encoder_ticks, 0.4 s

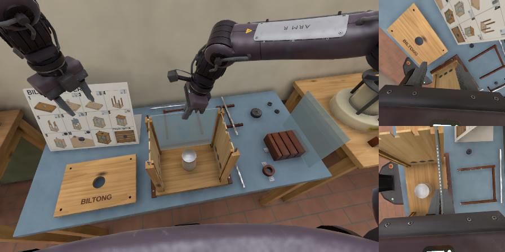R joints 111 25 -117 94 -50 25 -110, 511 -16 280, -3 35 -94, 100 9 0, 4. L joints 139 44 -137 100 -75 31 -169, 496 292 373, 0 0 -100, 82 -57 0, 59. Torso joints 761. Base. Head -4 54. Camera 130 -4 742, 58 -4 -81, -7 -100 0
3305,2330,712,3115,1477,2334,795,4,3625,2547,487,3181,1196,2396,126,59,761,0,0,2048,2003,2662

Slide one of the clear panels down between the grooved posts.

3280,2326,701,3111,1493,2314,788,0,3625,2547,487,3181,1197,2396,126,59,761,0,0,2048,2004,2662
